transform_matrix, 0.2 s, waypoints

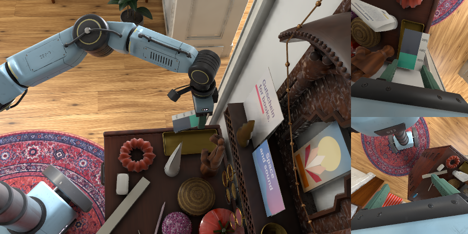R 288 47 417, 0 0 -100, 0 100 0, 110. L 482 595 145, 17 -6 -98, -69 71 -16, 59. Camera 636 152 987, -22 41 -88, 78 62 10
right matrix: -1.000 -0.001 0.002 0.288 -0.001 1.000 0.001 0.047 -0.002 0.001 -1.000 0.417; gripper: 0.110
left matrix: -0.706 -0.688 0.168 0.482 -0.703 0.709 -0.055 0.595 -0.081 -0.157 -0.984 0.145; gripper: 0.059

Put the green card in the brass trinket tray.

right matrix: -1.000 -0.001 0.001 0.288 -0.001 1.000 0.001 0.047 -0.001 0.001 -1.000 0.417
left matrix: -0.726 -0.681 0.092 0.484 -0.687 0.713 -0.140 0.595 0.029 -0.165 -0.986 0.110; gripper: 0.057
